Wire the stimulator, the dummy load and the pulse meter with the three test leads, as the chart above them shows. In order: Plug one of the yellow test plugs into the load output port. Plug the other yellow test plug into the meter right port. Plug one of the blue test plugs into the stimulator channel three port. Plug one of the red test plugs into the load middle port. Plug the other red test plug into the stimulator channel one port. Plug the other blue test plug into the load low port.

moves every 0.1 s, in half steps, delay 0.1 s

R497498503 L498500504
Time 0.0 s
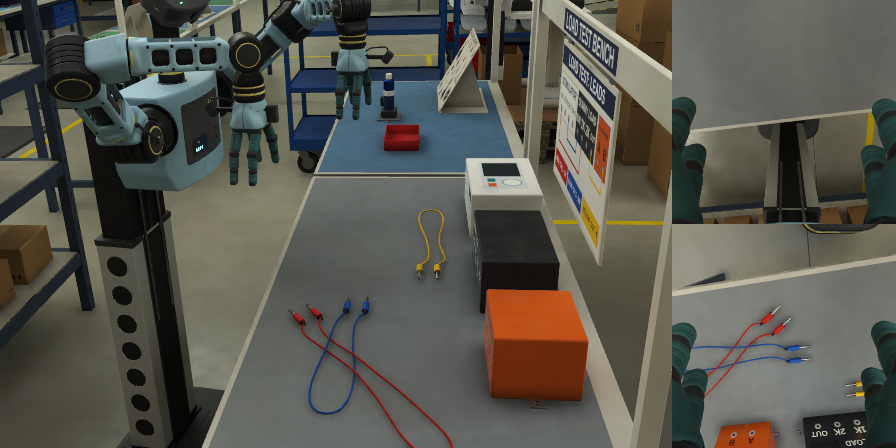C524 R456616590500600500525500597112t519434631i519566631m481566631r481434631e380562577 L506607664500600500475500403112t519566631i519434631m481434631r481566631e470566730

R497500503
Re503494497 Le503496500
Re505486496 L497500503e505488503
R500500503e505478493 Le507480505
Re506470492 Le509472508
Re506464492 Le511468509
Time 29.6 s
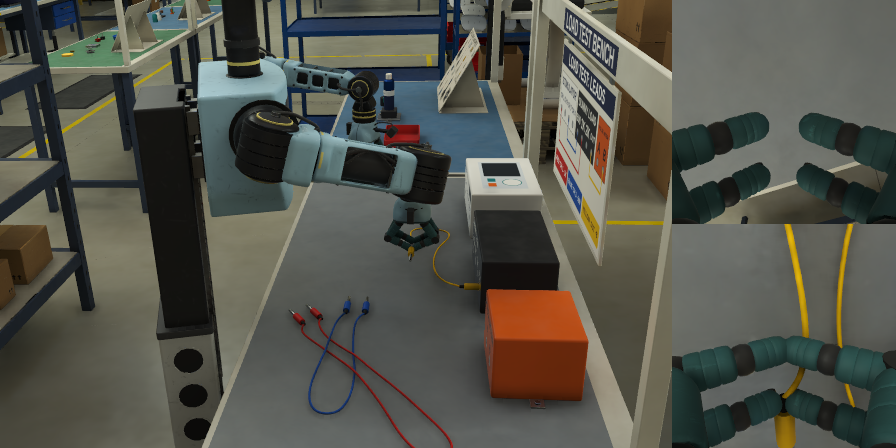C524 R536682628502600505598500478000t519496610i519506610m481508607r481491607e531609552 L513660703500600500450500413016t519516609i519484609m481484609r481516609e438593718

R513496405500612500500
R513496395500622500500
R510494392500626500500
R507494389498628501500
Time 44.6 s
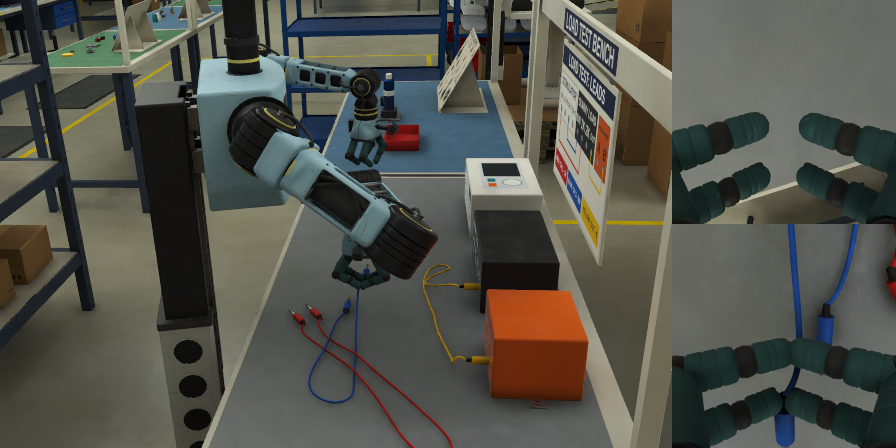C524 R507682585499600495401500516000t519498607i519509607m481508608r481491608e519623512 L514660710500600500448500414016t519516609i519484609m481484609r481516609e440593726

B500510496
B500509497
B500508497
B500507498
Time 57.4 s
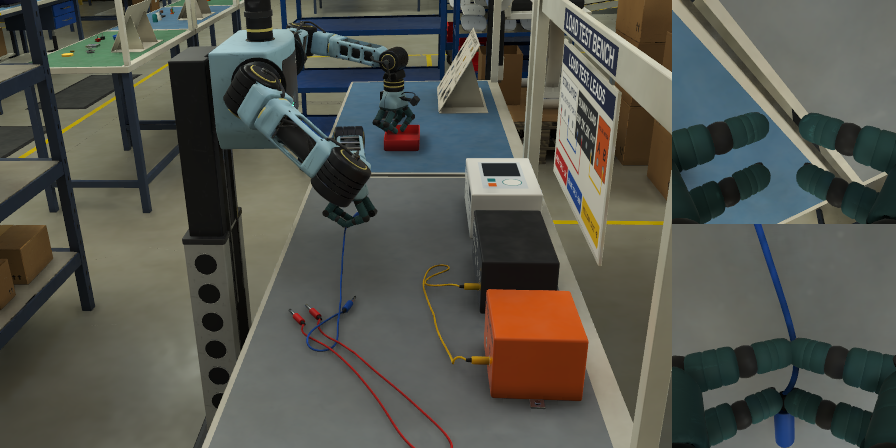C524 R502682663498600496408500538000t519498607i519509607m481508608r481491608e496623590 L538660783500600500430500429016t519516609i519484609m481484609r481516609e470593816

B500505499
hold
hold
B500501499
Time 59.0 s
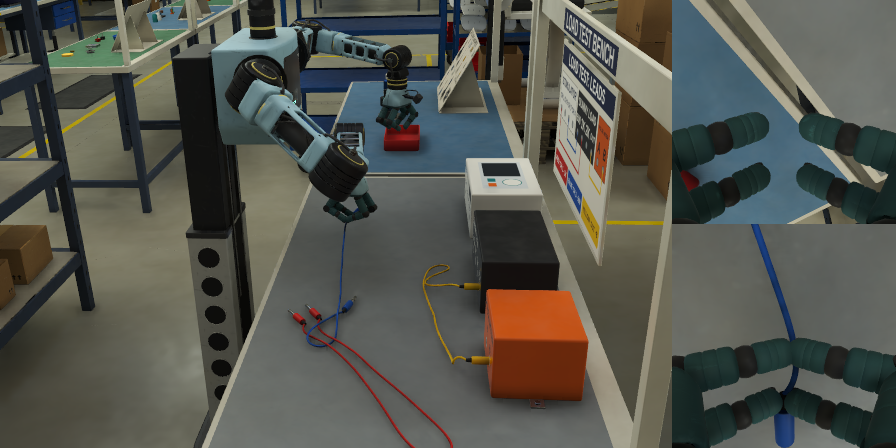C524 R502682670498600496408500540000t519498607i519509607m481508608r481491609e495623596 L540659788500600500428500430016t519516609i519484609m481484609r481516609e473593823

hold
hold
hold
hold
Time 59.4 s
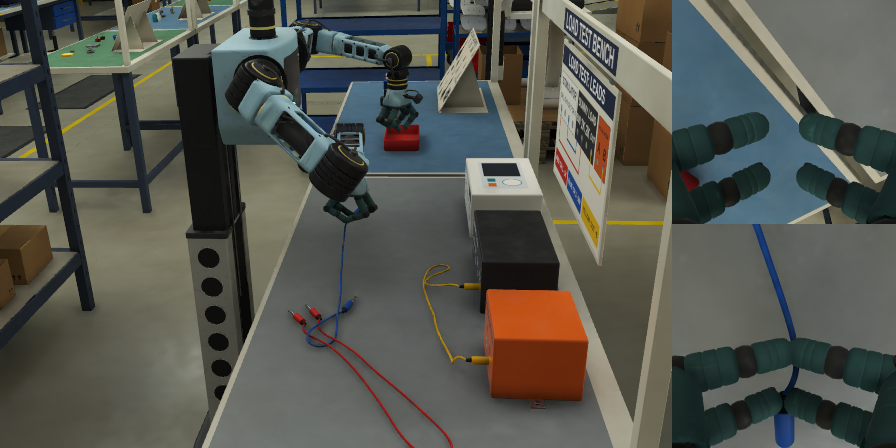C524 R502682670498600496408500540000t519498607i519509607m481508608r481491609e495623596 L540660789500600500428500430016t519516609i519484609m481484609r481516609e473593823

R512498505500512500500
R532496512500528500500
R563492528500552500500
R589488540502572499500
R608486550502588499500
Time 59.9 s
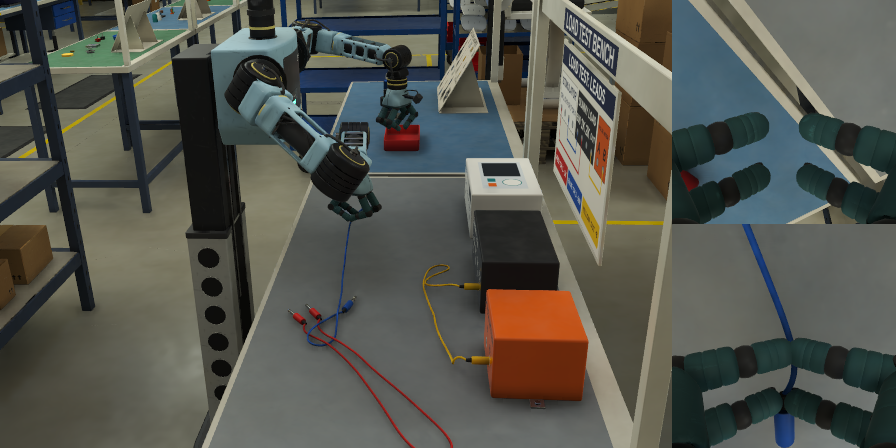C524 R506682672497600496414500550000t519498607i519509607m481508608r481491609e497623599 L540659788500600500428500430016t519516609i519484609m481484609r481516609e473593823

R620484558500598497500
R628488561500604497500
R630496563500608497500
R627512560502606496500
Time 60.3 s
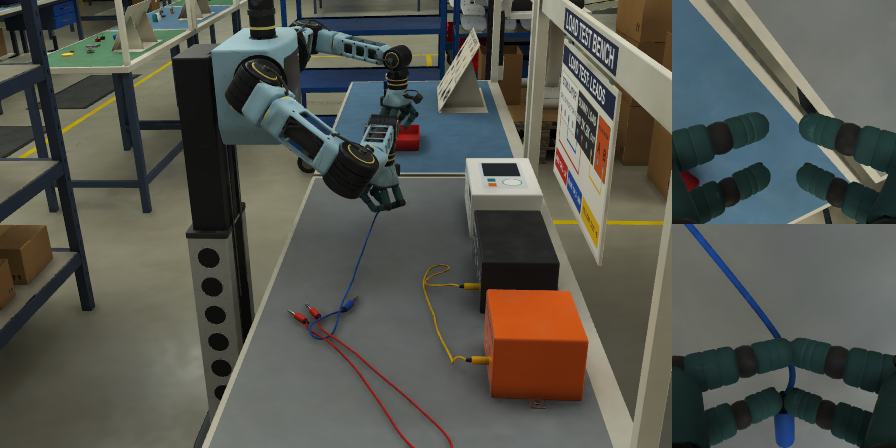C524 R524680680496600497447500585000t519498607i519509607m481508608r481491609e502626609 L540659789500600500428500430016t519516609i519484609m481484609r481516609e473593823

R619528556502600496500
R596534544502582496500
R570532532502562496500
R541522517502538496500
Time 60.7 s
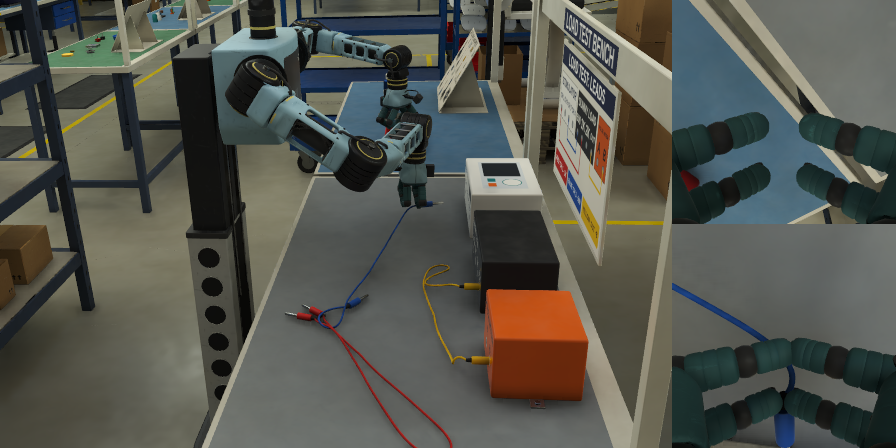C524 R543683689495600499498501600000t519498607i519509607m481508608r481491609e507627623 L540660789500600500428500430016t519516609i519484609m481484609r481516609e473593823

hold
R507504502
R500502500500502497500
hold
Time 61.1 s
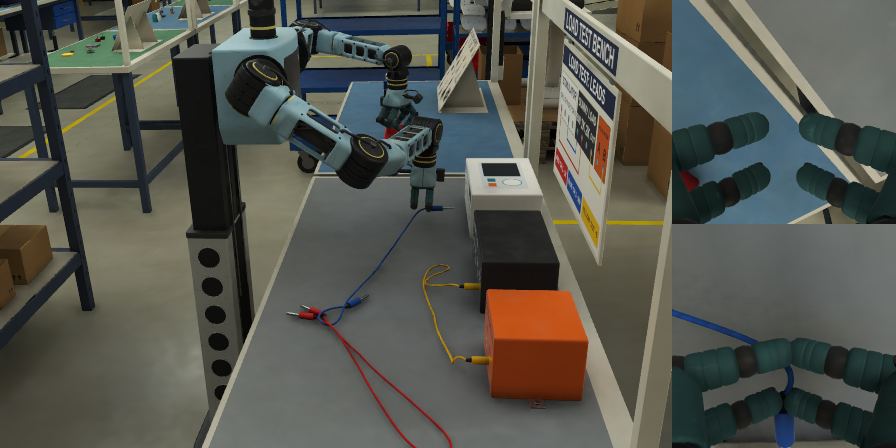C524 R548686692496600501515500599000t519498607i519509607m481508608r481491609e507628628 L540659788500600500428500430016t519516609i519484609m481484609r481516609e473593823

R499500498
hold
hold
R508500506501500502500
R519502516501500504500
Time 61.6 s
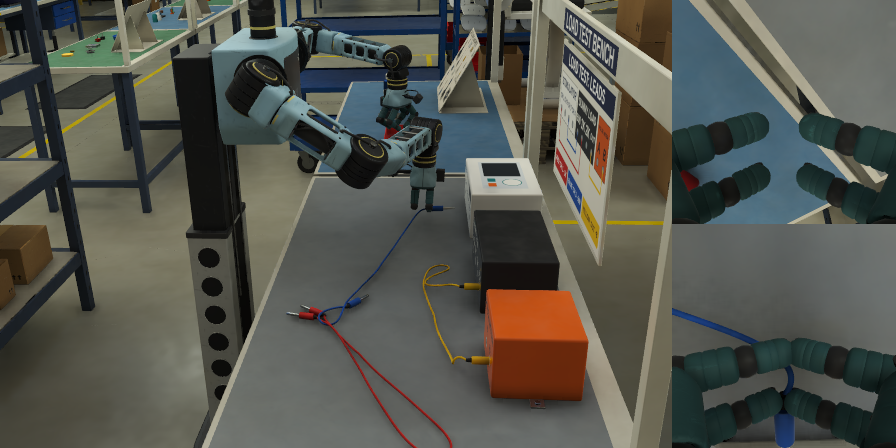C524 R548686692496600501515500599000t519498607i519509607m481508608r481491609e507628628 L540660789500600500428500430016t519516609i519484609m481484609r481516609e473593823

R529504522
R535504525500498506500
R534502521501498504500
R530500514
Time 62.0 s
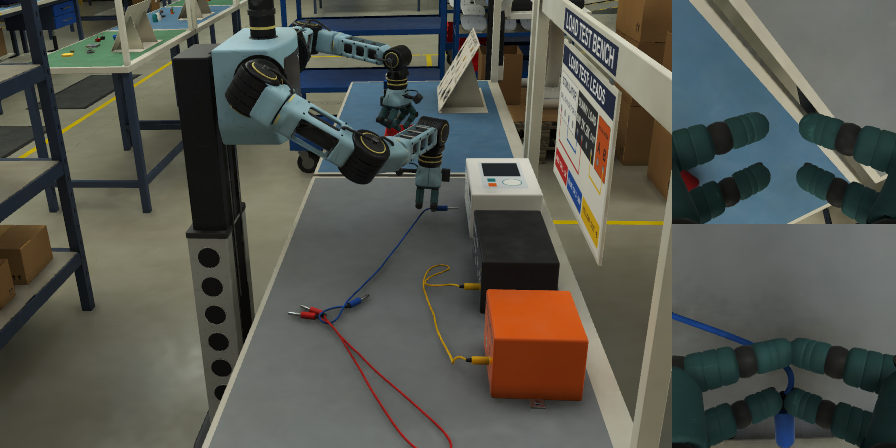C524 R552687695494600501515500599000t519498607i519509607m481508608r481491609e509627633 L540659789500600500428500430016t519516609i519484609m481484609r481516609e473593823

R525500505
R523498499
R521498497
R523498496
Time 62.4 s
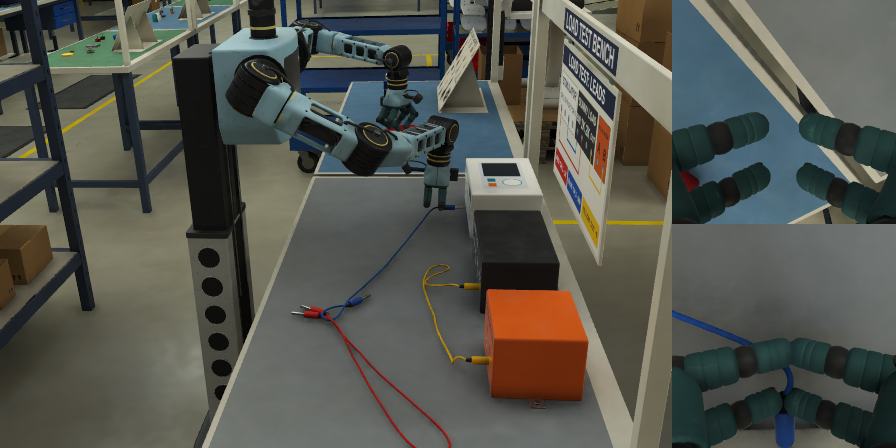C524 R557687697492600501514500599000t519498607i519509607m481508608r481491609e510624638 L540659789500600500428500430016t519516609i519484609m481484609r481516609e473593823

R525498495
R527498495
R527498495
R530498492
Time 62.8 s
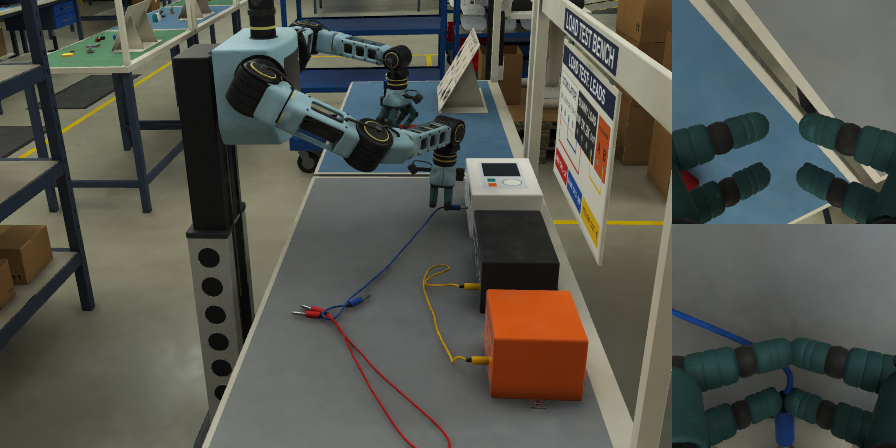C524 R560687696492600501514500599000t519498607i519509607m481508608r481491609e511623641 L540659789500600500428500430016t519516609i519484609m481484609r481516609e473593823

R532498494
R533498493
R530498492
Rr500509493
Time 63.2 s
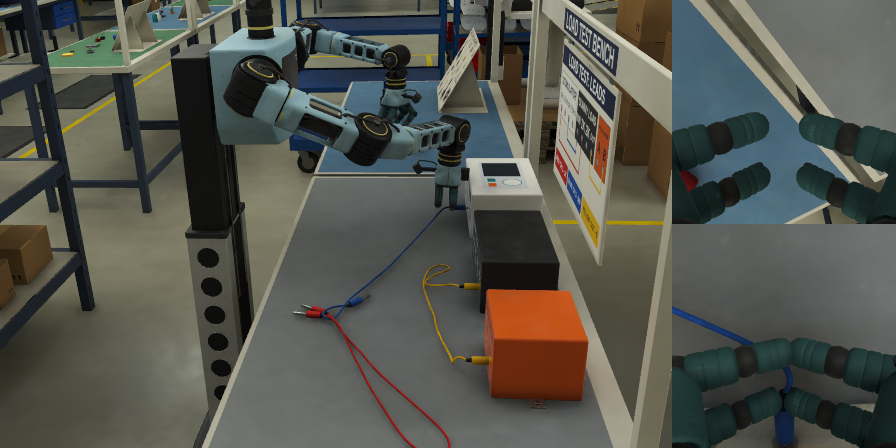C524 R564687696492600501514500599000t519498607i519509607m481508608r481491609e512621645 L539659789500600500428500430016t519516609i519484609m481484609r481516609e473593823

hold
R512498495
hold
hold
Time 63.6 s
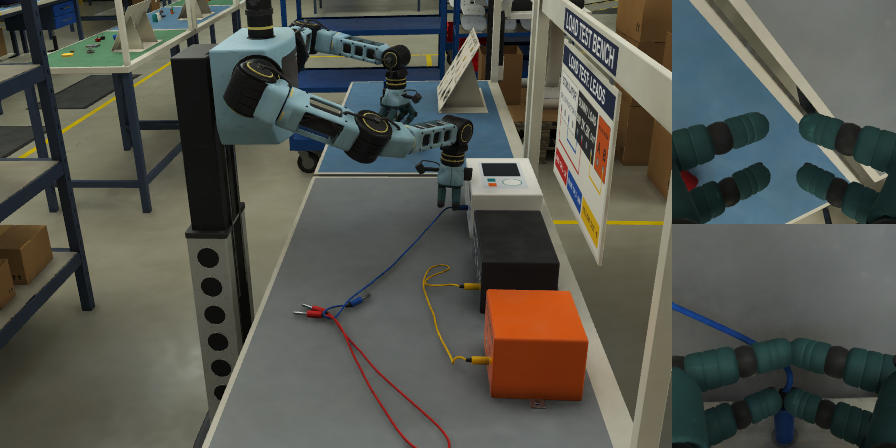C524 R565687696492600501514500599000t519498607i519509607m481508608r481491609e512620646 L539659789500600500428500430016t519516609i519484609m481484609r481516609e473593823

hold
hold
hold
hold
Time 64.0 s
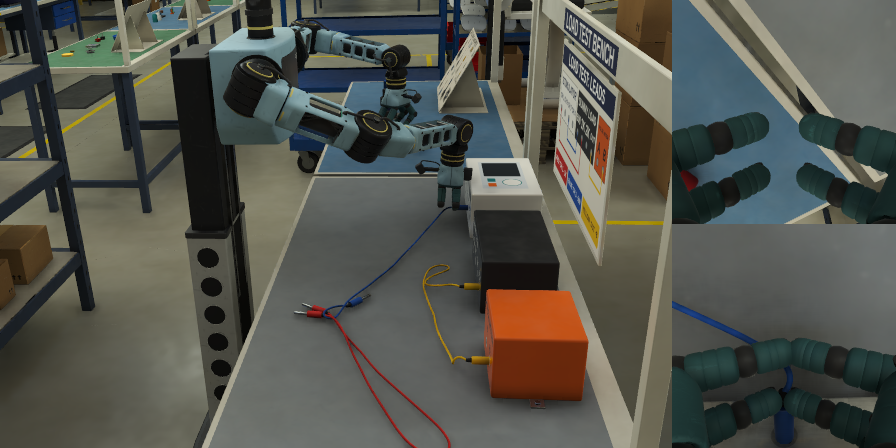C524 R565687696493600501514500599000t519498607i519509607m481508608r481491609e512620646 L539659789500600500428500430016t519516609i519484609m481484609r481516609e473593823

R502498496
R492498497
R490498498
Rm500492494
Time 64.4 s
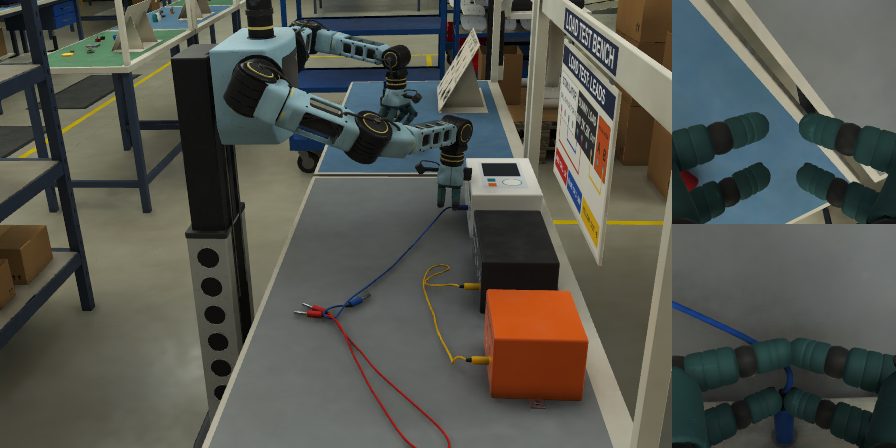C524 R565687696493600501514500599000t519498607i519509607m481507608r481491609e512620645 L540659789500600500428500430016t519516609i519484609m481484609r481516609e473593823

Rt500502499i500496498m500495497r500506496
Rt500501500i500498499m500497498r500504497
Ri500498499r500504498
hold
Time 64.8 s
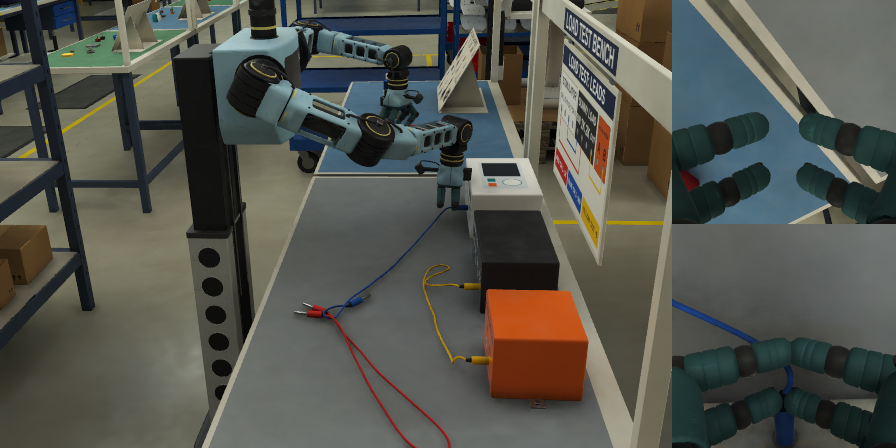C524 R565687696492600501514500599000t519498608i519510608m481508609r481491609e512621644 L540660789500600500428500430016t519516609i519484609m481484609r481516609e473593823

hold
Rt500498500i500500499m500499499r500501498
Rt500491501i500503501m500504500r500497500
Rt500489500i500505501m500507500r500494500
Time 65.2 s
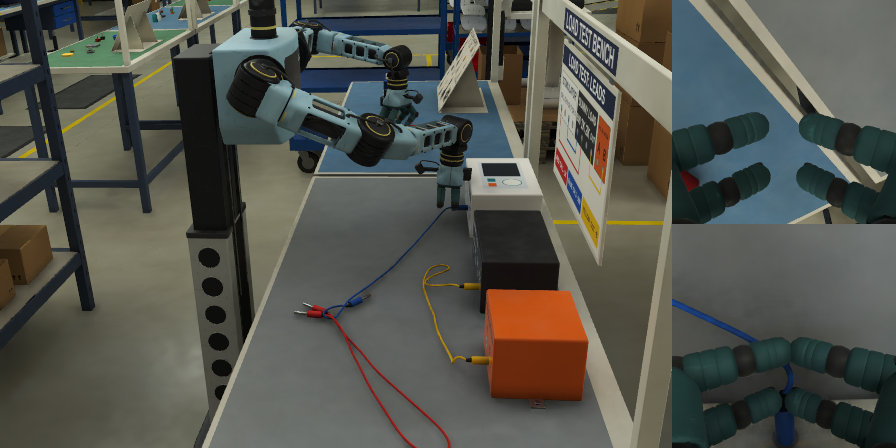C524 R564687696492600501514500599000t519496608i519511608m481508609r481490609e512621644 L540660789500600500428500430016t519516609i519484609m481484609r481516609e473593823

Rt500489501i500505501m500508501r500493501
Rr500495500
Rm500502500r500498500
hold
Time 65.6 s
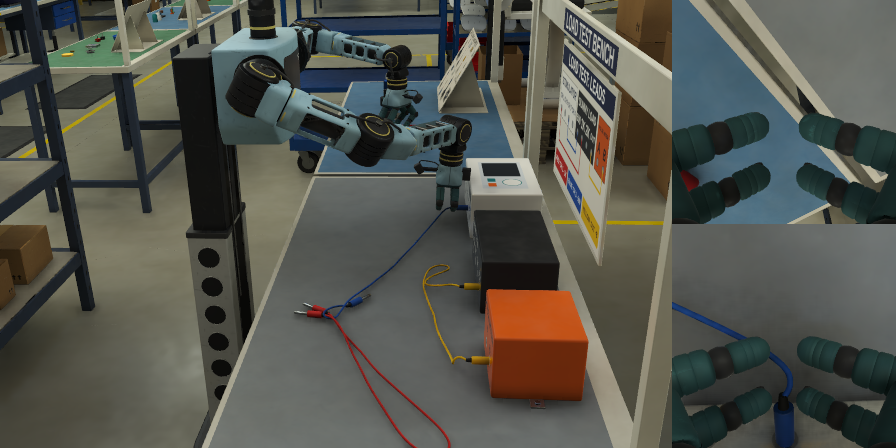C524 R564687696492600501514500599016t519484609i519516609m481516609r481484609e512621644 L540660789500600500428500430016t519516609i519484609m481484609r481516609e473593823

hold
R494488500
R490474498
R479456500
R468446496
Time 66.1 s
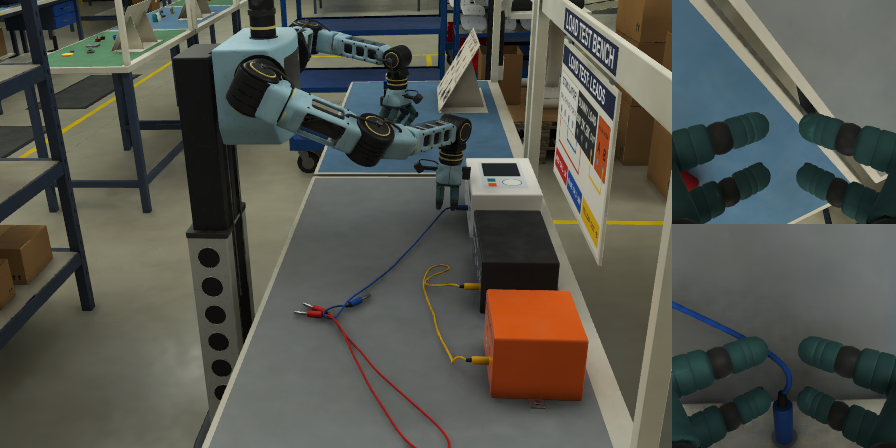C524 R564686696492600501514500599016t519484609i519516609m481516609r481484609e512621643 L540660789500600500428500430016t519516609i519484609m481484609r481516609e473593823

R460454481498496501500
R457472455498490501500
R444486419500482503500
R432494387500474503500
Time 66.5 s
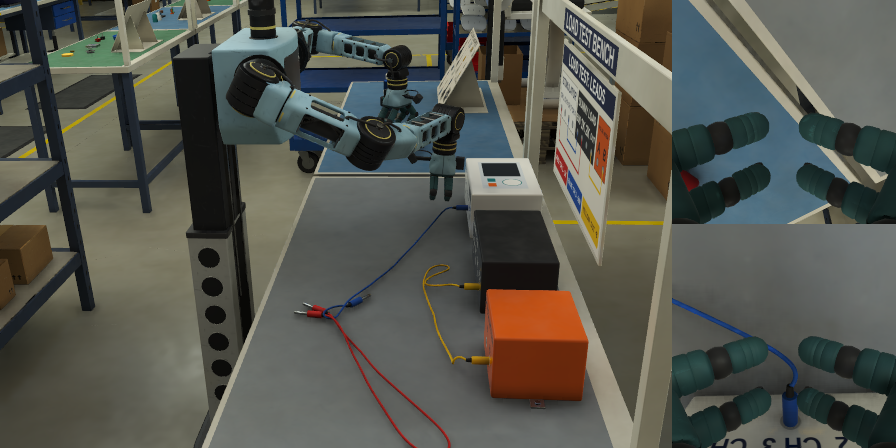C524 R558679693493600501511500599016t519484609i519516609m481516609r481484609e512622632 L540660789500600500428500430016t519516609i519484609m481484609r481516609e473593823

R420496363500470503500
R412496351500466503500
R409496347498466504500
R407496345498464504500
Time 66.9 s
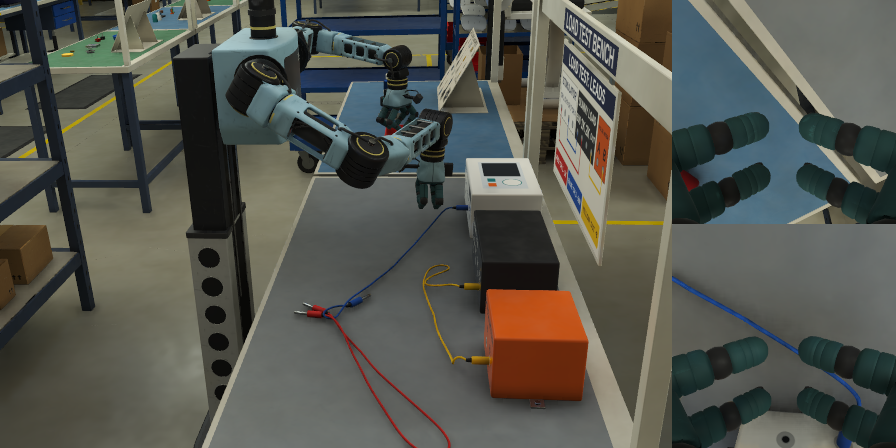C524 R549678676493600500498500600016t519484609i519516609m481516609r481484609e506624614 L540659788500600500428500430016t519516609i519484609m481484609r481516609e473593823

R407496345498464504500
R407496345498464504500
R407496345498464504500
R407496345498464504500
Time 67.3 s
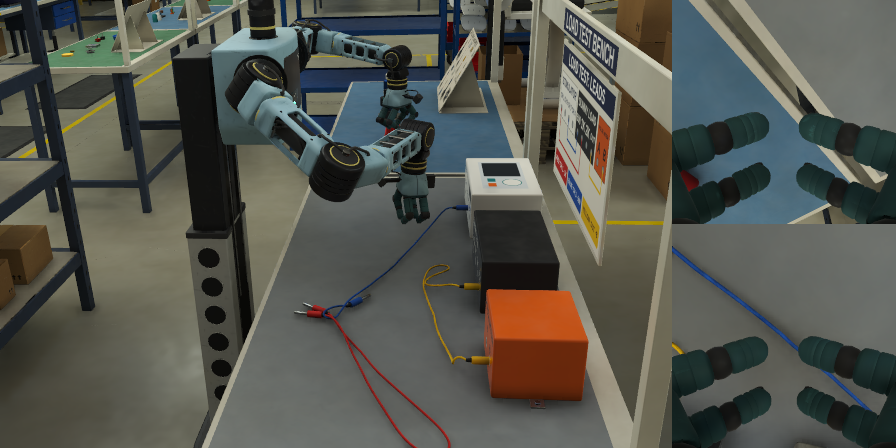C524 R535677652493600498479500598016t519484609i519516609m481516609r481484609e492621592 L540660789500600500428500430016t519516609i519484609m481484609r481516609e473593823

R409496344498464504500
R410496345498464504500
R410496345498464504500
R411496347498464504500
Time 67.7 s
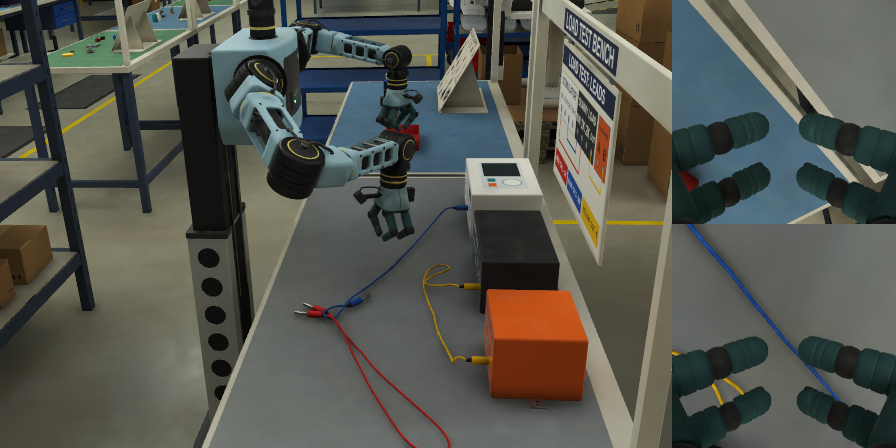C524 R521677629492600497461500592016t519484609i519516609m481516609r481484609e473611576 L540659788500600500428500430016t519516609i519484609m481484609r481516609e473593823

R411500347498464501500
R411508350498464501500
R416526356498466501500
R424542368498466501500
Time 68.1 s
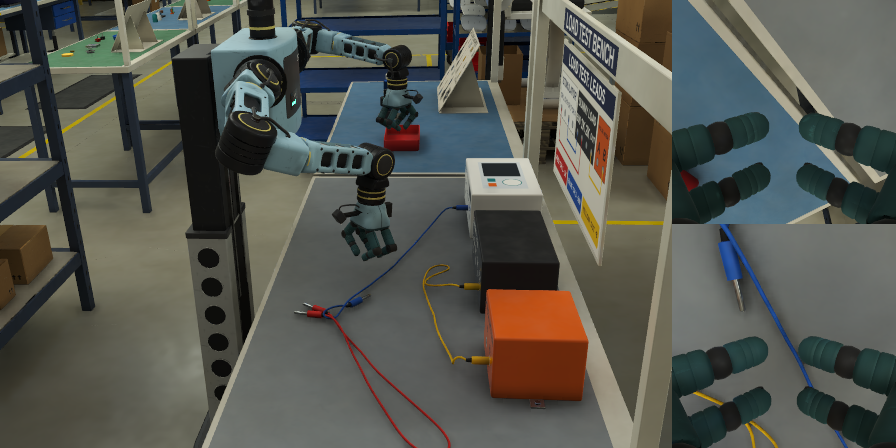C524 R508677605493600495444500583016t519484609i519516609m481516609r481484609e452595569 L540659788500600500428500430016t519516609i519484609m481484609r481516609e473593823

R440550393498472501500
R454548421498478501500
R471532454
R484516475
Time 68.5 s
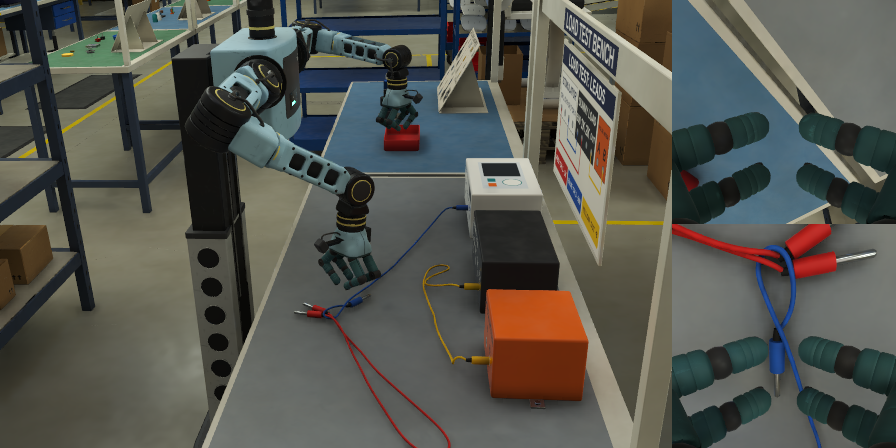C524 R497685586493600494431500572016t519484609i519516609m481516609r481484609e443585569 L540659788500600500428500430016t519516609i519484609m481484609r481516609e473593823

R492506491
hold
hold
hold
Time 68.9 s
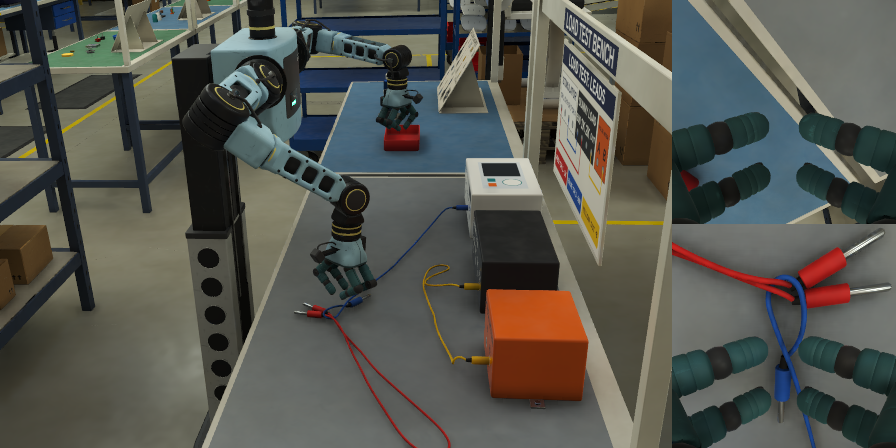C524 R496686584493599493430500571016t519484609i519516609m481516609r481484609e443585569 L540659788500600500428500430016t519516609i519484609m481484609r481516609e473593823

R496516498499504498500
R492532497499510498500
R488544495500512500500
R488546495500512500500
R492540497
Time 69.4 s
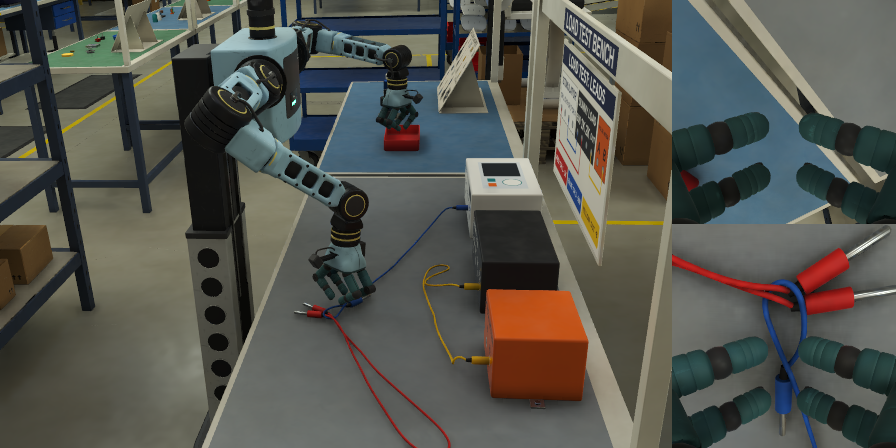C524 R496690584493599493432500573016t519484609i519516609m481516609r481484609e444587569 L540659788500600500428500430016t519516609i519484609m481484609r481516609e473593823

R494534500
hold
R497512500
hold
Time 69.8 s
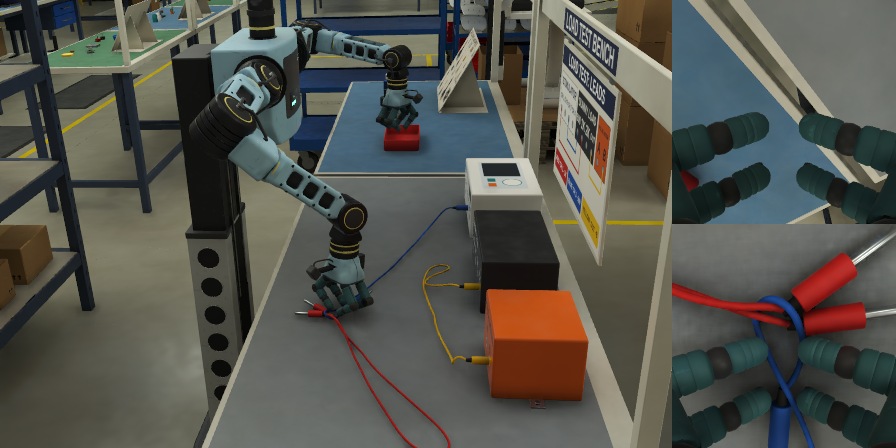C524 R495696583492599493435500576016t519484609i519515609m481516609r481484609e445590569 L540659788500600500428500430016t519516609i519484609m481484609r481516609e473593823

Rt500505500i500496501m500496501r500504501
hold
Rt500505500i500496501m500496501r500504501
Rt500506499i500495500m500496501r500504501
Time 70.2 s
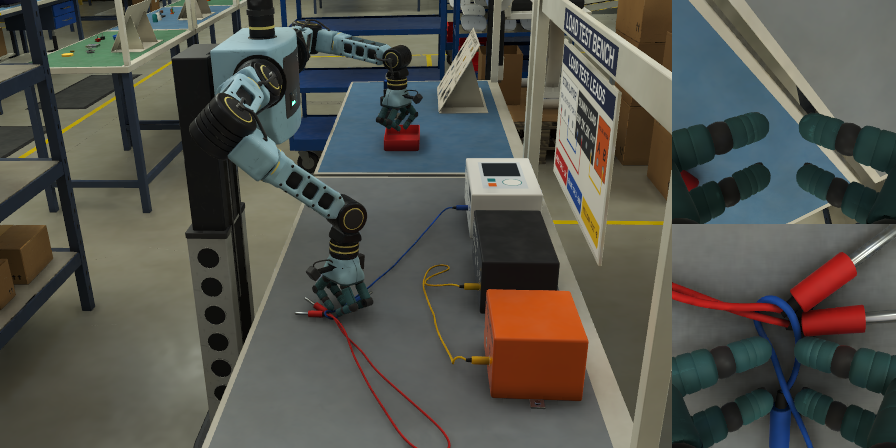C524 R495696583493599493435501576010t519486610i519513609m481514608r481486608e445590569 L540659788500600500428500430016t519516609i519484609m481484609r481516609e473593823

Rt500501499i500495500m500496501r500499501
Ri500495500m500495500r500499500
Ri500495499
Ri500495500m500495501
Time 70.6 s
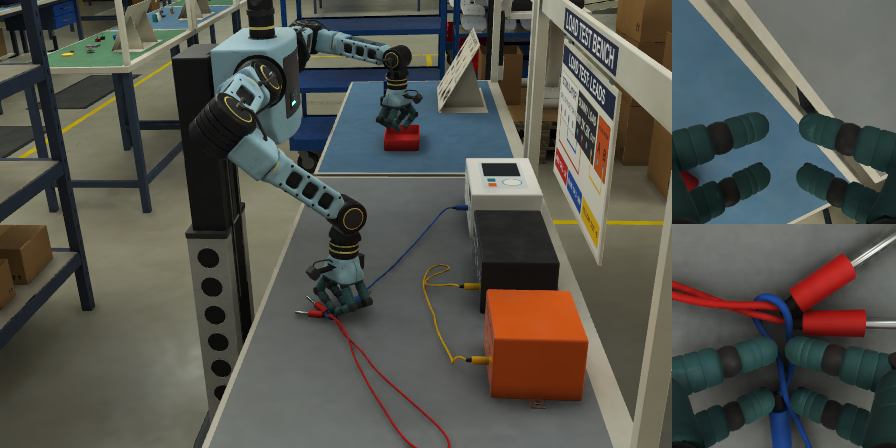C524 R495696584493600493435501576003t519488609i519507609m481511609r481486609e445590569 L540659789500600500428500430016t519516609i519484609m481484609r481516609e473593823

Ri500495500m500496501r500500501
Ri500495500m500501501
Rt500503498i500497497m500498498r500503498
Rt500505497i500495494m500494496r500507496
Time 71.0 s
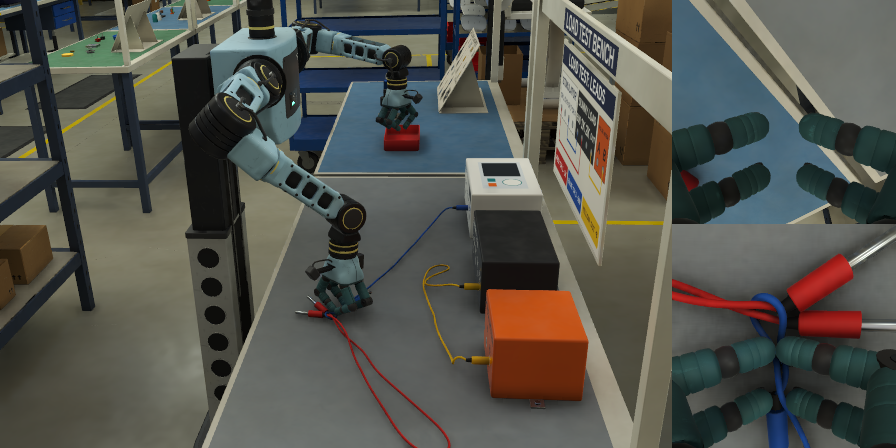C524 R495696584493600493435501576000t519488609i519503610m481509609r481485609e445589569 L540659789500600500428500430016t519516609i519484609m481484609r481516609e473593823

Rt500507495i500493492m500491494r500510494
Rt500506496r500509495
Ri500493494r500508496
hold
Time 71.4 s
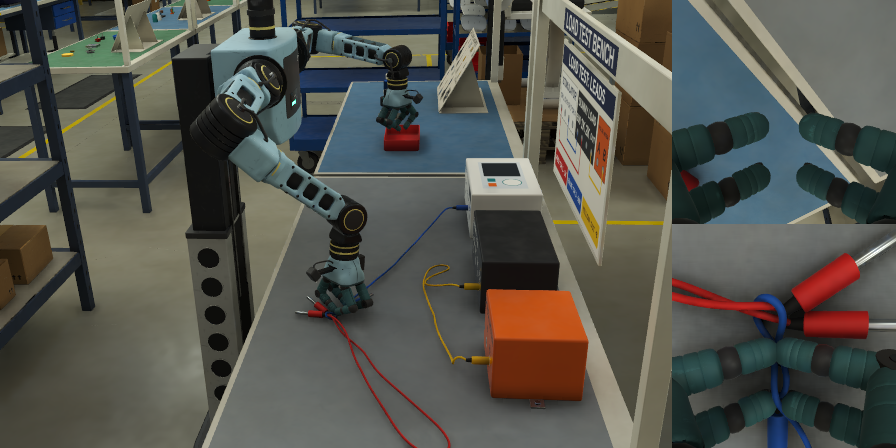C524 R495696583493599493435500576000t519490608i519503608m481506606r481488607e445590569 L540659788500600500428500430016t519516609i519484609m481484609r481516609e473593823

hold
hold
hold
R499492498
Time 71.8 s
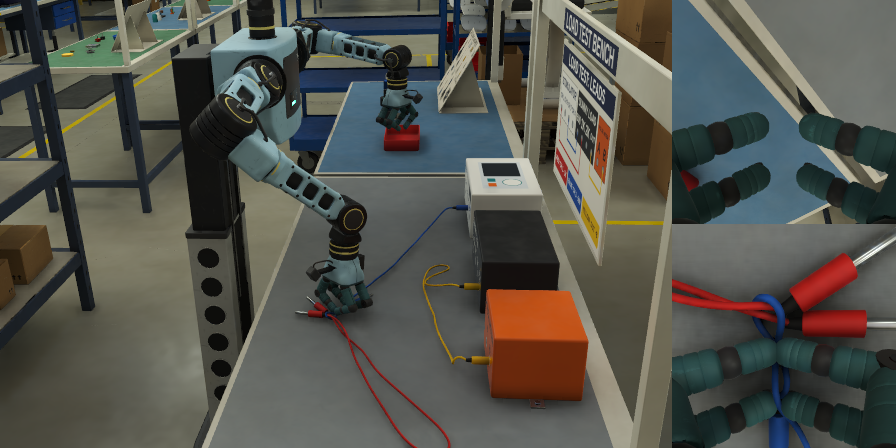C524 R495696583493599493435500576000t519490608i519503608m481506605r481488606e445590569 L540659788500600500428500430016t519516609i519484609m481484609r481516609e473593823

R500478500
R506456508502500499500
R513436515503500495500t500504498i500495496m500497499r500504498
R514428520505500493500t500503499i500496497m500498500r500502499
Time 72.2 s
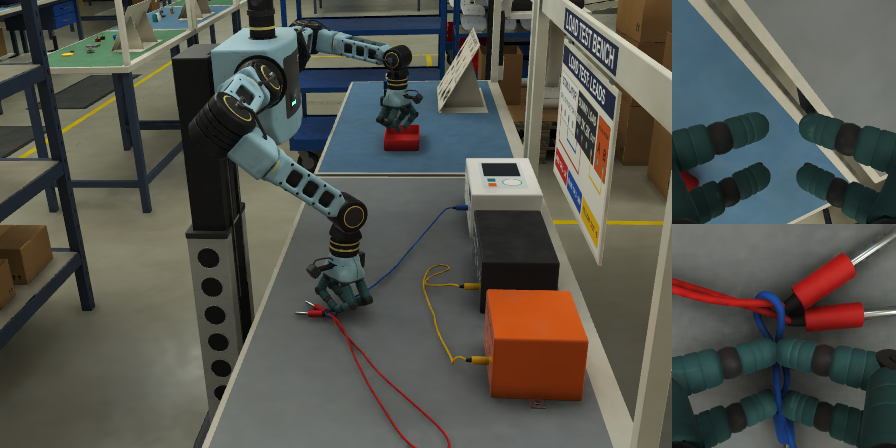C524 R495693584493600493435500576000t519490608i519503608m481506606r481489607e444587569 L540659788500600500428500430016t519516609i519484609m481484609r481516609e473593823

R515432521505500493500r500503499
R510452515505500496500t500504498i500494496m500496499r500504498e483488504
Ri500493495m500496498r500505497
R503490503t500505497m500495497r500506496
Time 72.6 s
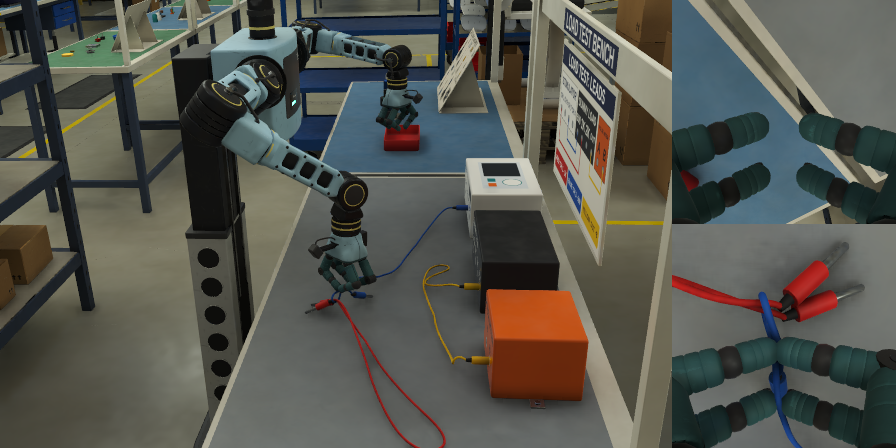C524 R498683587496600495435501576000t519490608i519503609m481505607r481488608e441583570 L540659788500600500428500430016t519516609i519484609m481484609r481516609e473593823

Ri500492494m500494497r500507496
Rt500506496i500492493m500494496r500508495
Ri500491493
R498498501
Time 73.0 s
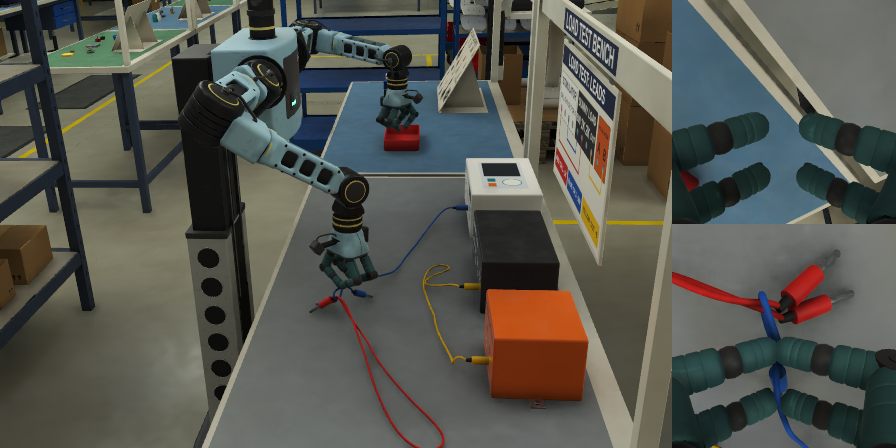C524 R498682587496600496435500576000t519490608i519503609m481505607r481488608e440584570 L540659788500600500428500430016t519516609i519484609m481484609r481516609e473593823

R497500500
R497512497498500501500
R494528492497498503500
R492540491495498504500
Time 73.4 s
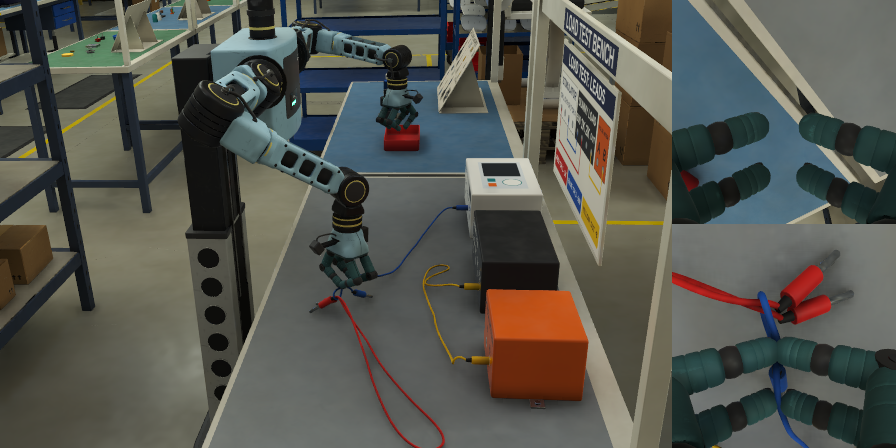C524 R498683586496600496435500576000t519490608i519502609m481505607r481488608e441584570 L540659788500600500428500430016t519516609i519484609m481484609r481516609e473593823

R492546488495498504500
R499542483495498504500
R507534478
R516522473497500503500
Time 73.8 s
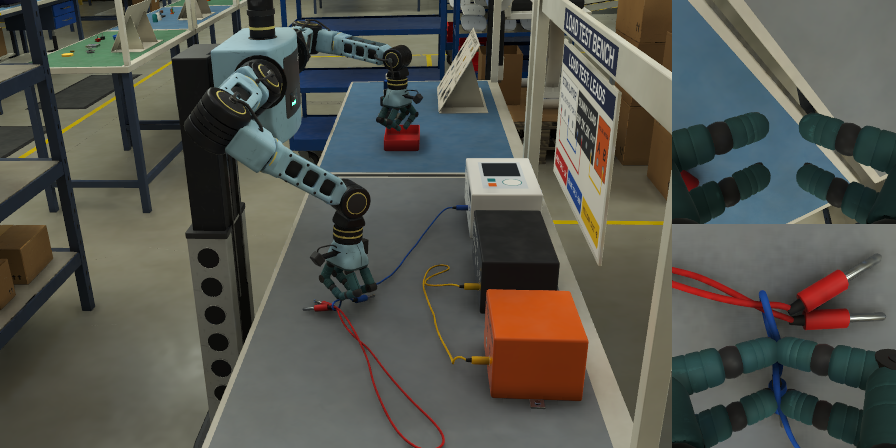C524 R497690584493600494434500575000t519490608i519502609m481505607r481488608e444588569 L540659788500600500428500430016t519516609i519484609m481484609r481516609e473593823

R523512472498500501500t500504497i500494495m500496498r500505497
R528504471t500503498i500496497m500498499r500503498
R528502471
R525506474r500503498
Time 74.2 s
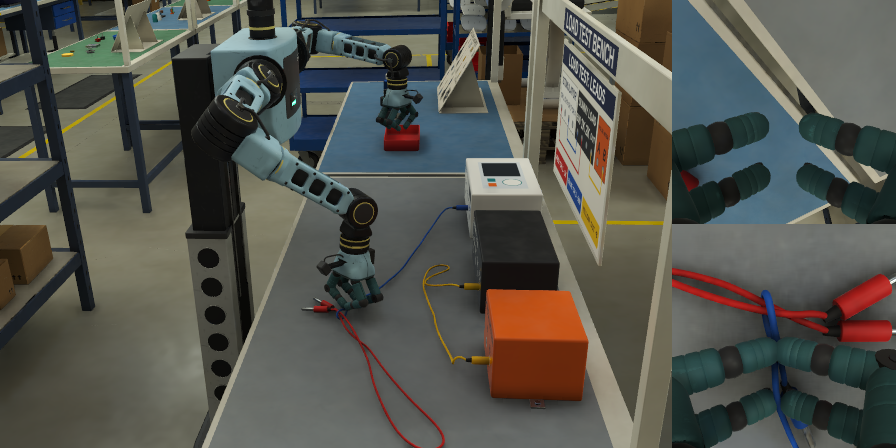C524 R501692580492599493434500575000t519490609i519503609m481505607r481488608e447591569 L540659788500600500428500430016t519516609i519484609m481484609r481516609e473593823

R520512480
hold
R506508495
hold
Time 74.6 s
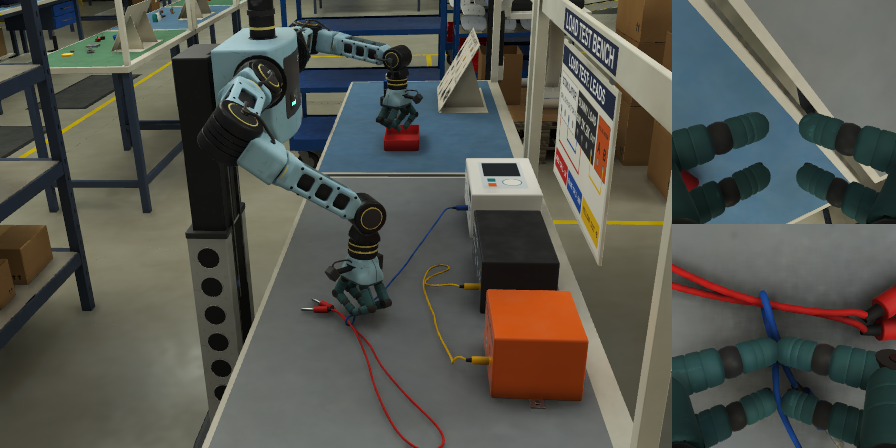C524 R504694577492599493434500575000t519490609i519503609m481505607r481488608e448593569 L540659788500600500428500430016t519516609i519484609m481484609r481516609e473593823

hold
hold
hold
hold
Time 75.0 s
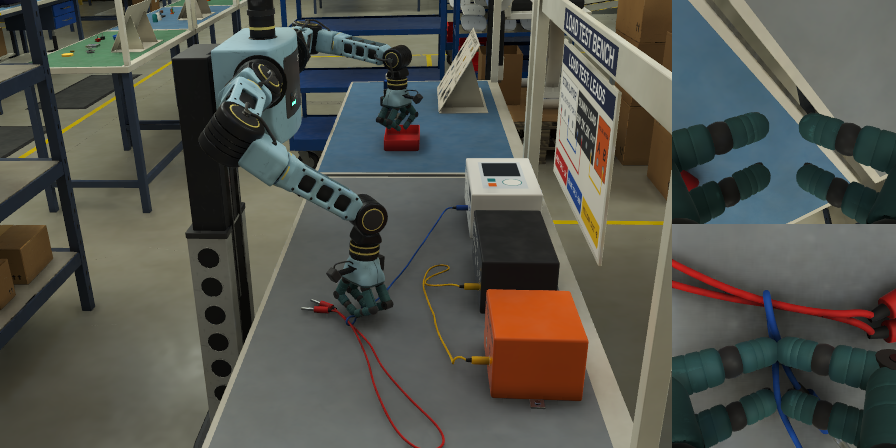C524 R505694577492599493434500575000t519490609i519503609m481505607r481488608e449593569 L540659788500600500428500430016t519516609i519484609m481484609r481516609e473593823

hold
hold
hold
hold
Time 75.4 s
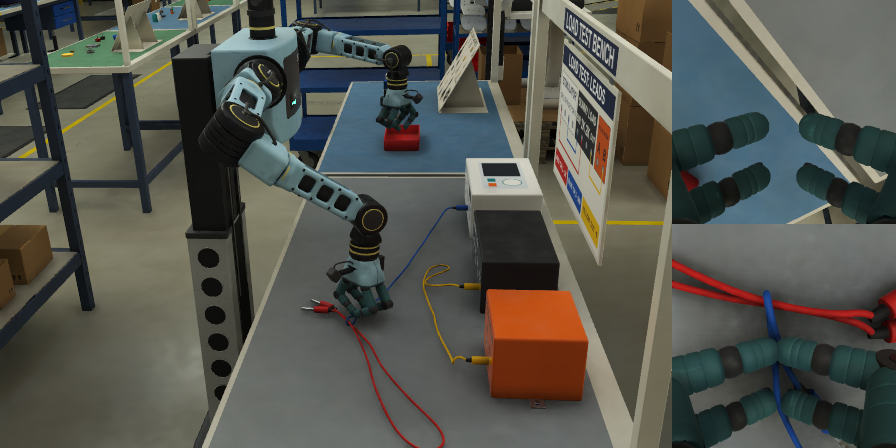C524 R505694577492599493434500575000t519490609i519503609m481505607r481488608e449593569 L540659788500600500428500430016t519516609i519484609m481484609r481516609e473593823

hold
R510500497
R520500496i500496497m500498499
R523500496t500501499i500500498m500501500r500501499
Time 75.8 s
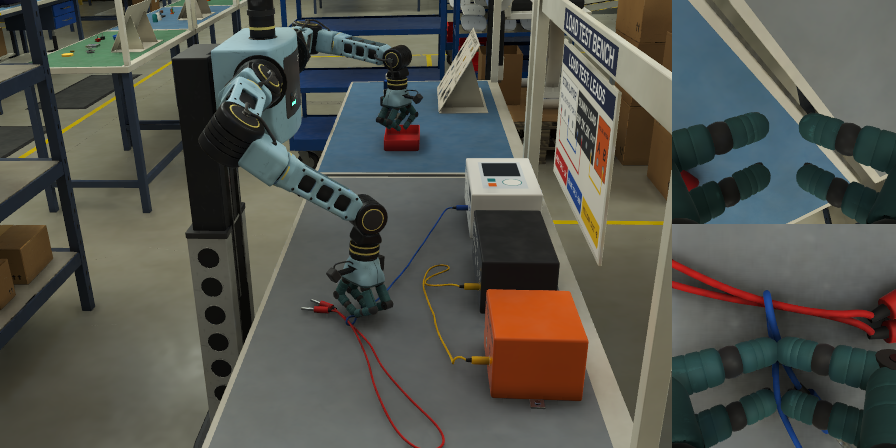C524 R505694577492599493434500575000t519490609i519503609m481505607r481488608e449593569 L540659788500600500428500430016t519516609i519484609m481484609r481516609e473593823

R514498498t500496500i500508500m500507501r500498500
R506494500t500493500i500513500m500511502r500495501
R500490500i500513501m500511502r500495501
R498480501m500506501
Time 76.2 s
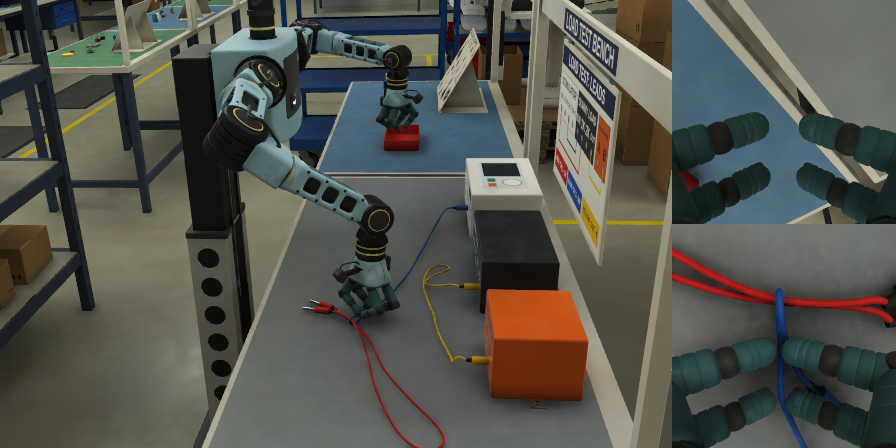C524 R508694576492599493434500575010t519485609i519512609m481513609r481485609e450595569 L540659788500600500428500430016t519516609i519484609m481484609r481516609e473593823

R498470501500498500500i500504500
R497464505500484500500i500501500
R493464511500466500500
R487472519500440500500
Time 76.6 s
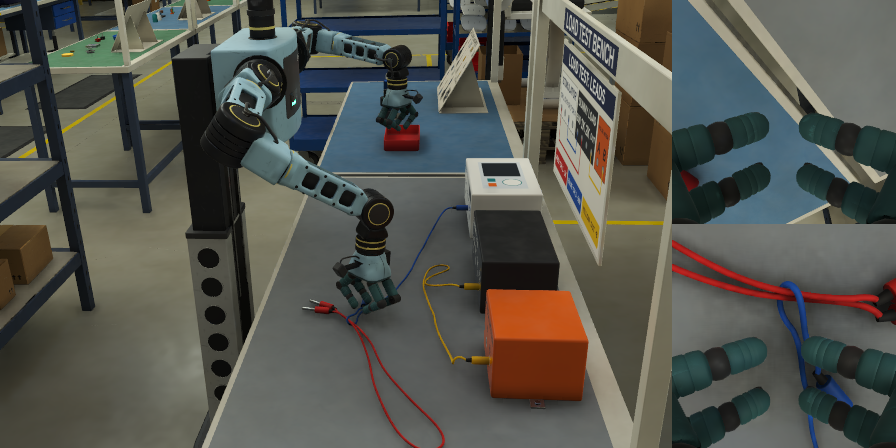C524 R508690576493599493433500574018t519483609i519517609m481517609r481483609e449593569 L540659788500600500428500430016t519516609i519484609m481484609r481516609e473593823

R487482524500420500500
R487492524500420500500
R490496522500434500500
R493498514500458500500
